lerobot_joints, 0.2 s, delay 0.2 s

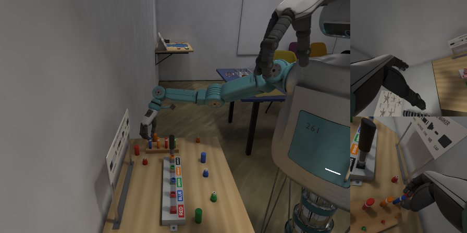R joints 29 54 16 46 70 -75 -65, 436 -641 896, 0 0 -100, 95 32 0, 19, tips 15 29 124, 24 63 125, 6 63 126. L joints 123 7 -60 75 72 -115 61, 472 27 1383, 0 0 -100, -100 0 0, 96, tips 15 12 123, 21 -106 124, 4 -106 125. Torso joints 350. Base. Camera 834 252 1465, -48 -77 -43, -85 53 -1
{"right_j1.pos": 29.0, "right_j2.pos": 53.6, "right_j3.pos": 15.8, "right_j4.pos": 45.9, "right_j5.pos": 70.2, "right_j6.pos": -75.4, "right_j7.pos": -65.0, "right_grip.pos": 20, "right_thumb_x.pos": 15.1, "right_thumb_y.pos": 29.3, "right_thumb_z.pos": 124.1, "right_index_x.pos": 23.9, "right_index_y.pos": 63.3, "right_index_z.pos": 125.5, "right_middle_x.pos": 5.9, "right_middle_y.pos": 62.9, "right_middle_z.pos": 125.6, "left_j1.pos": 123.0, "left_j2.pos": 7.2, "left_j3.pos": -59.7, "left_j4.pos": 74.9, "left_j5.pos": 72.0, "left_j6.pos": -114.9, "left_j7.pos": 61.1, "left_grip.pos": 100, "left_thumb_x.pos": 15.2, "left_thumb_y.pos": 12.0, "left_thumb_z.pos": 123.1, "left_index_x.pos": 21.2, "left_index_y.pos": -105.7, "left_index_z.pos": 124.2, "left_middle_x.pos": 4.1, "left_middle_y.pos": -106.2, "left_middle_z.pos": 125.3, "t1.pos": 349.8, "forward.pos": 0.0, "left.pos": 0.0, "turn_left.pos": 0.0}

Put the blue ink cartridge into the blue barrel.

{"right_j1.pos": 29.8, "right_j2.pos": 52.9, "right_j3.pos": 15.4, "right_j4.pos": 43.6, "right_j5.pos": 69.9, "right_j6.pos": -74.3, "right_j7.pos": -66.8, "right_grip.pos": 7, "right_thumb_x.pos": 15.2, "right_thumb_y.pos": 34.7, "right_thumb_z.pos": 125.1, "right_index_x.pos": 24.0, "right_index_y.pos": 55.3, "right_index_z.pos": 125.6, "right_middle_x.pos": 6.5, "right_middle_y.pos": 53.6, "right_middle_z.pos": 125.7, "left_j1.pos": 123.0, "left_j2.pos": 7.2, "left_j3.pos": -59.8, "left_j4.pos": 74.9, "left_j5.pos": 72.0, "left_j6.pos": -114.8, "left_j7.pos": 61.1, "left_grip.pos": 100, "left_thumb_x.pos": 15.2, "left_thumb_y.pos": 12.0, "left_thumb_z.pos": 123.1, "left_index_x.pos": 21.2, "left_index_y.pos": -105.7, "left_index_z.pos": 124.2, "left_middle_x.pos": 4.1, "left_middle_y.pos": -106.2, "left_middle_z.pos": 125.3, "t1.pos": 349.8, "forward.pos": -0.2, "left.pos": -0.1, "turn_left.pos": 0.0}
